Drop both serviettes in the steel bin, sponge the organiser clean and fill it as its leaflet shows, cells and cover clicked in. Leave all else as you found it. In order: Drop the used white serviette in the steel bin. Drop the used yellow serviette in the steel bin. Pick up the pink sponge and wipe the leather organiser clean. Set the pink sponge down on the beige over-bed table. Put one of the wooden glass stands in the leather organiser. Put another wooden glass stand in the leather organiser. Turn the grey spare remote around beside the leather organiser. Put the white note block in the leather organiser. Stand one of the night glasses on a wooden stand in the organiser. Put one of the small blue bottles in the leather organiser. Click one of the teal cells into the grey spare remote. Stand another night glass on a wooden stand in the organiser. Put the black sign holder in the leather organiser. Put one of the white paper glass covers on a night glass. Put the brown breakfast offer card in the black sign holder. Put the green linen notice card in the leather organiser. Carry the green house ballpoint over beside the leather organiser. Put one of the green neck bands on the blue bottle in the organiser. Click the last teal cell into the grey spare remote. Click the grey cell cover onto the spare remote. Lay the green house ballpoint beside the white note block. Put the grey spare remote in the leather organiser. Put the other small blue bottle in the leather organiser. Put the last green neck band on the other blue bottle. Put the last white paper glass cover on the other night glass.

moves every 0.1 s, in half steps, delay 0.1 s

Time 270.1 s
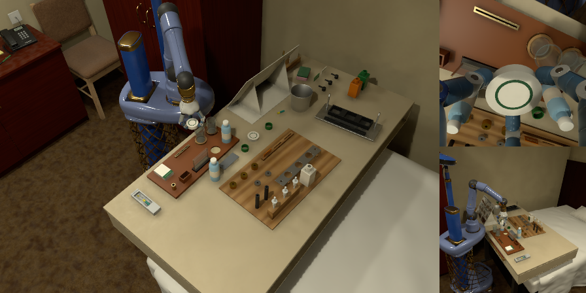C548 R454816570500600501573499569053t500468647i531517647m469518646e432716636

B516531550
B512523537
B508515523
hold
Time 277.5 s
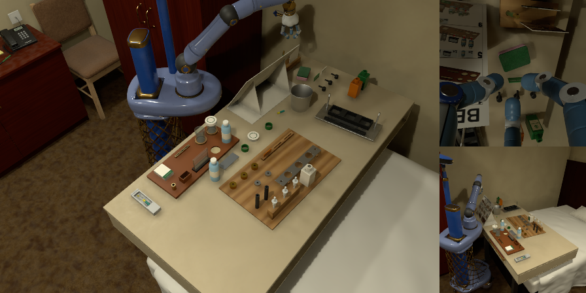C548 R583799714516598514591480535023t500480647i517509647m483510647e500741669

R536580593506508499500
R530574585505508498500
R522562571505506498500
R516546552504504498500
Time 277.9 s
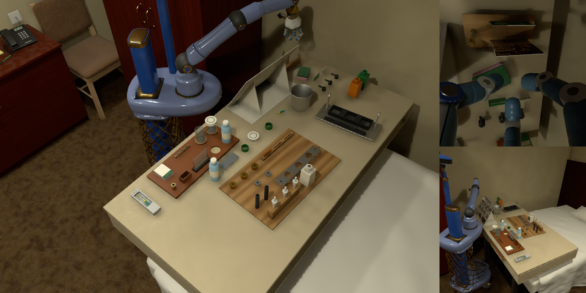C548 R590814733517597517593479529023t500480647i517509647m483510647e509755682

R512530532504502498500
R506514515
R502504505
hold
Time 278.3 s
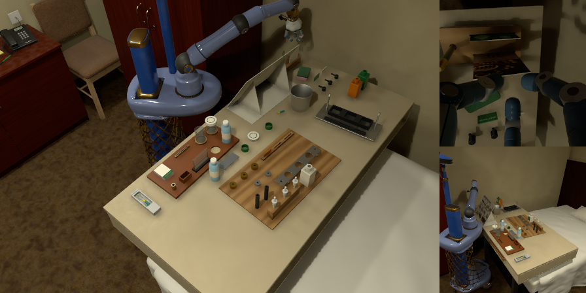C548 R593821741518597519594478527023t500480647i517509647m483510647e512763688

hold
hold
hold
R501512497
R503526497
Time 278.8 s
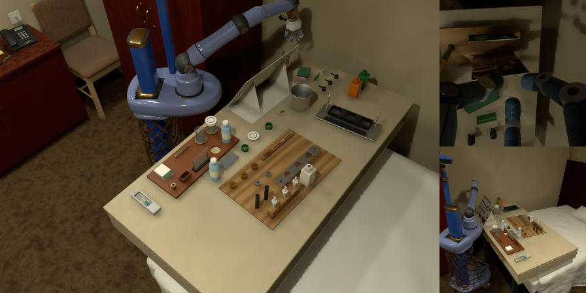C548 R593821742518596519594477527023t500480647i517509647m483510647e512763688

R504546494
R504562494498498501500
R502564495
R503554497
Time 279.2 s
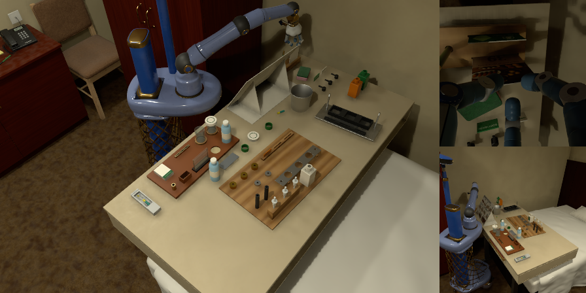C548 R593831740517597519593478528023t500480647i517509647m483510647e513765687

R501538497
R500522500
R500510500
hold
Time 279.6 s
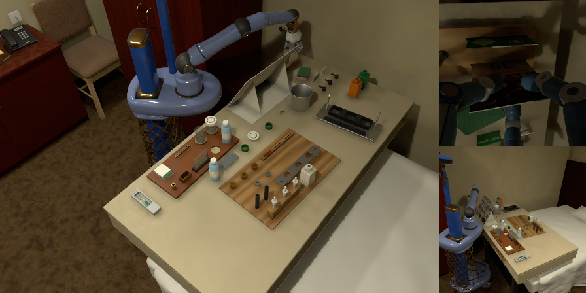C548 R594840740517597519593478528023t500480647i517509647m483510647e514767687

hold
hold
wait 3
R498498501
hold
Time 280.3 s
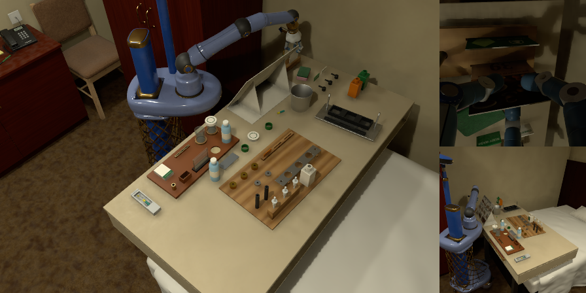C548 R594840740517597519593478528023t500480647i517509647m483510647e514767687

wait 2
Rt500506500i495498500m505497500
hold
Rt500506500i495497500m505497500
Rt500506500i495497500m505497500
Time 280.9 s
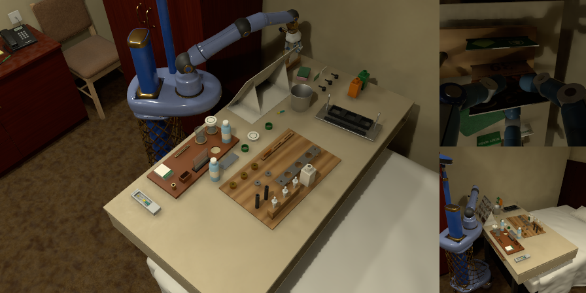C548 R594840740517597519593478528016t500484647i514508647m486508647e514767687

Rt500506500i495497500m505497500
Rt500506500i495497500m505497500
Rt500506499i495497499m505497499
Rt500502499i498499499m502499499
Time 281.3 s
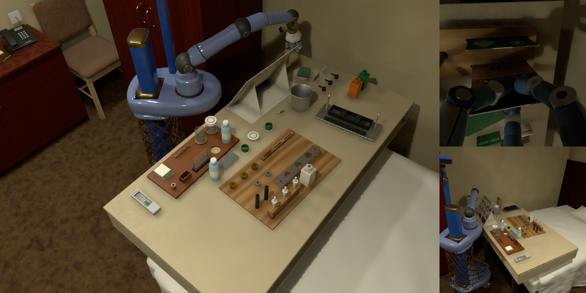C548 R594840740517597519593478528004t500491647i509505647m491505647e514767687

Rt500506496i493496495m508495495
Rt500510493i487493491m514492490
Rt500514492i484491489m518489488
Rt500513493
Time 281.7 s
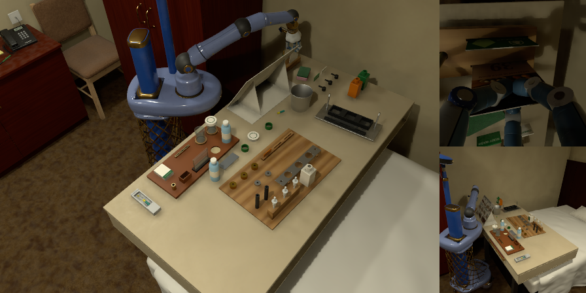C548 R594840740517597519593478528000t500493646i506503646m492505647e514767687

hold
Rm516490489
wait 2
R500494500
R500488500
R500476500
R499466498
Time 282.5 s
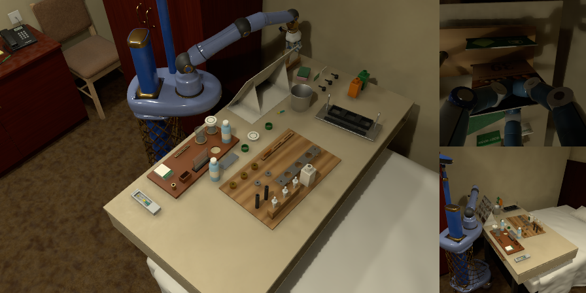C548 R594839740517597519593478528000t500493646i506503645m492505646e514767687

R496450495
R494436492
R488418483
R483410475
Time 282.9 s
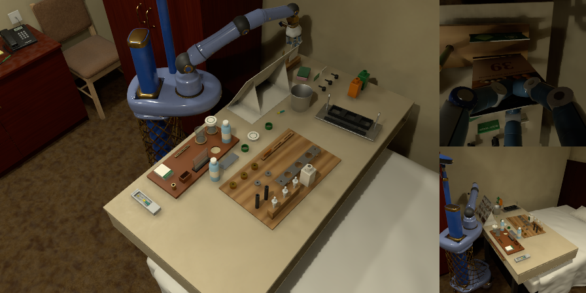C548 R593828739518597519593478528000t500494646i506503645m492505646e512763686

R474402465e477444467
R468404457
R461412441
R450426430500498500500
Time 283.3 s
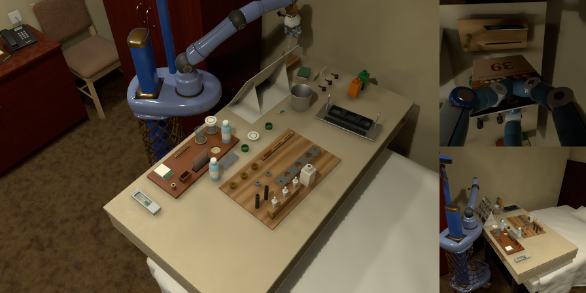C548 R588808732518597519593477528000t500494646i506503645m492505646e507751680

R443440420
R437450412
R436456408
R434460404
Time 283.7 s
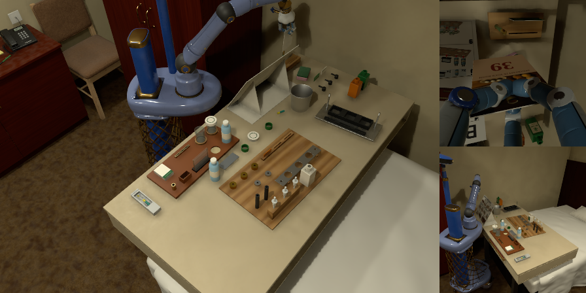C548 R577795716519596519593476528000t500494646i506503645m492505646e493734666

R434462404
R434462404499498503500
R435462406
R435464406
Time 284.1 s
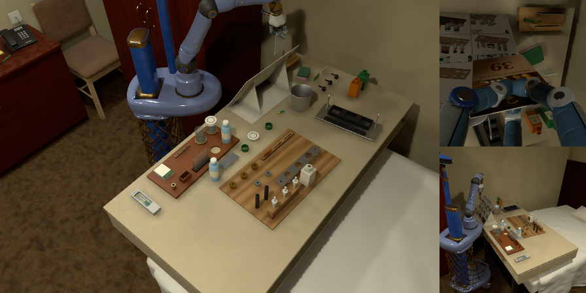C548 R563786696519596519593476528000t500494646i506503645m492505646e474722658

R434462404498500501500
R435462406
R435464406
R436464403499498503500
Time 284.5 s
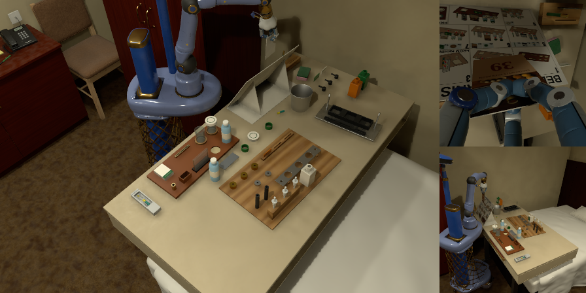C548 R548778676520596519593476529000t500494646i506503645m492505646e455717659

R435468402
R435472402
R435478400
R435484400
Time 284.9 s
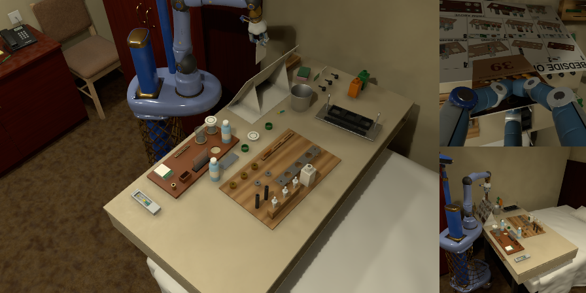C548 R534771655519596519592476529000t500494646i506503645m492505646e444716663

R433492401
R433496401
R432500399498498501500
R433504396
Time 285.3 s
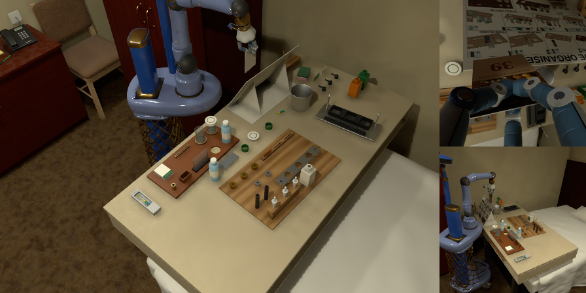C548 R520769634519596519593476529000t500494646i506503645m492505646e439716665

R434512398
R435520402
R436532403
R436542403498500501500
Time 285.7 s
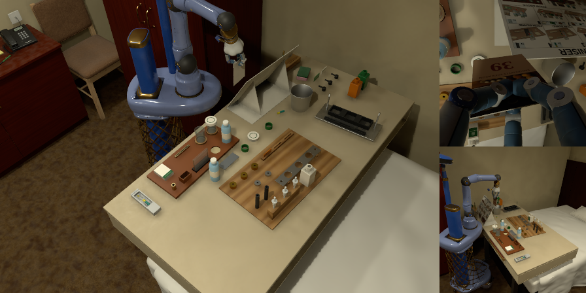C548 R505771613519596519592476530000t500494646i506503645m492505646e440716662

R437550405
R438554407
R438556407496500502500
R440554408
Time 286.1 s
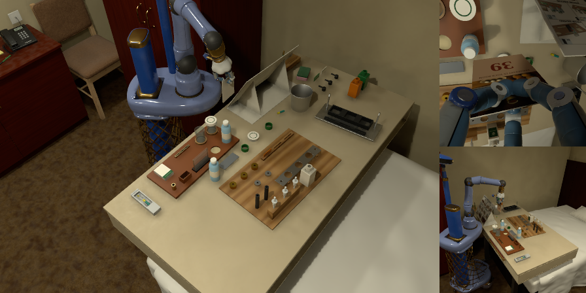C548 R492781594519596519592476530000t500494646i506503645m492505646e444716654

R440556408
R439556409498500501500
R439556409e513522425
R438556407
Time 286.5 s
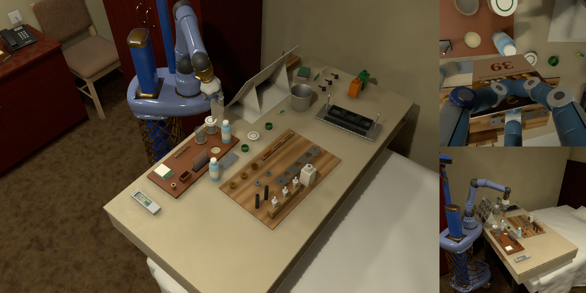C548 R479792575519596519592476531000t500494646i506503645m492505646e449719641

R438556407497500499500
R441554410
R446550421
R453542433
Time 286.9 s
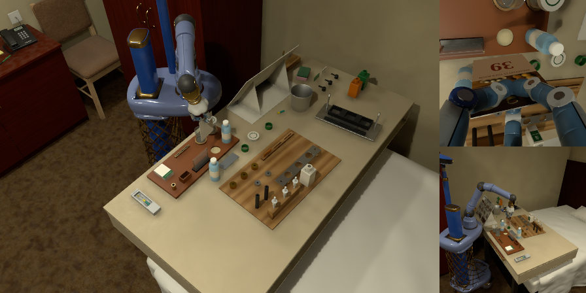C548 R466804555519596519592476531000t500494646i506503645m492505646e450726623

R468530451
R480520469
R489510485
hold
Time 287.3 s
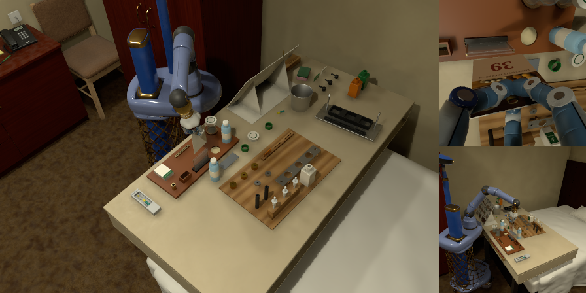C548 R458810545519596519592476531000t500494646i506503645m492505646e449732613

hold
hold
hold
hold
